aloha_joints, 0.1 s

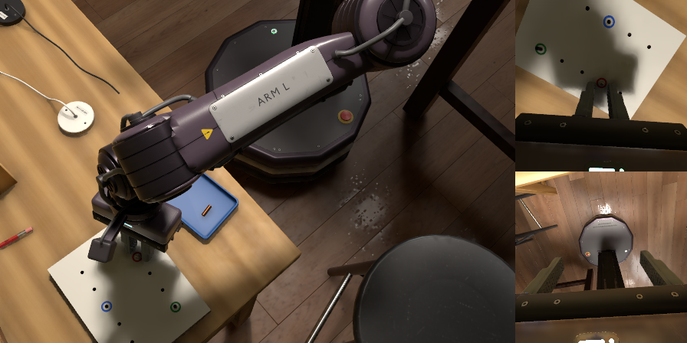R joints 152 7 -116 124 -38 42 -147, 307 24 310, 0 0 -100, 0 -100 0, 110. L joints 56 37 -54 51 -67 -37 -65, 633 372 32, 22 14 -96, 50 -87 -2, 18. Torso joints 787. Camera 631 600 791, -26 -28 -92, -82 57 6
[0.981, 0.649, -0.935, 0.894, -1.178, -0.652, -1.140, 0.16, 2.657, 0.115, -2.028, 2.162, -0.671, 0.728, -2.574, 1.00, 0.787]

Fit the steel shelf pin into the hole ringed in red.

[0.979, 0.653, -0.934, 0.902, -1.182, -0.653, -1.135, 0.16, 2.658, 0.115, -2.027, 2.163, -0.671, 0.728, -2.573, 1.00, 0.787]
